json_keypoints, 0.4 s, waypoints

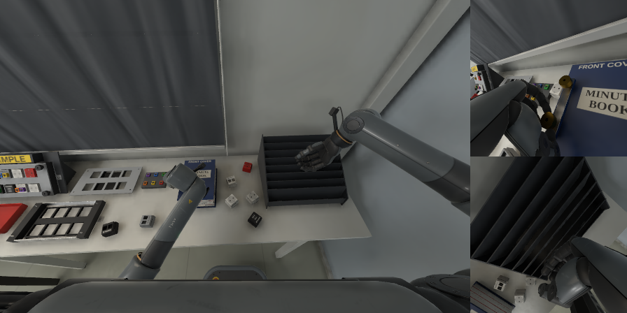R 500 -250 253, -3 87 -50, 2 -50 -87, 13, tips 17 32 123, 25 62 125, 6 61 125, -14 62 121. L 474 240 101, 1 -2 -100, -61 -79 1, 14, tips 17 -24 108, 26 -66 109, 6 -43 75, -13 -40 67. Base. Head 0 50. Camera 126 -1 722, 64 0 -77, 0 -100 0
{"right": {"points": [503.6, -354.2, 312.1, 499.7, -241.9, 267.0, 500.3, -258.4, 238.1], "thumb": [17.0, 31.8, 123.1], "index": [24.9, 61.9, 124.8], "middle": [5.6, 61.3, 124.6], "ring": [-13.9, 61.7, 120.9]}, "left": {"points": [472.6, 242.6, 221.0, 463.5, 227.0, 101.2, 484.1, 253.8, 100.9], "thumb": [16.7, -24.2, 107.9], "index": [25.7, -65.6, 108.8], "middle": [5.6, -43.4, 74.6], "ring": [-13.1, -39.9, 66.8]}, "base": [0.0, 0.0, 0.000], "head": [-0.002, 0.880]}

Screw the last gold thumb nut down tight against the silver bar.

{"right": {"points": [503.5, -354.0, 312.5, 499.6, -241.3, 267.9, 500.2, -258.4, 238.0], "thumb": [17.0, 31.6, 123.1], "index": [24.4, 61.8, 124.7], "middle": [5.6, 61.2, 124.5], "ring": [-13.7, 62.0, 121.3]}, "left": {"points": [473.2, 241.2, 221.4, 465.8, 227.8, 101.4, 482.7, 252.8, 101.4], "thumb": [17.3, -25.6, 107.5], "index": [25.4, -60.4, 108.3], "middle": [5.6, -43.5, 74.5], "ring": [-13.1, -39.8, 66.9]}, "base": [0.3, 0.0, 0.000]}
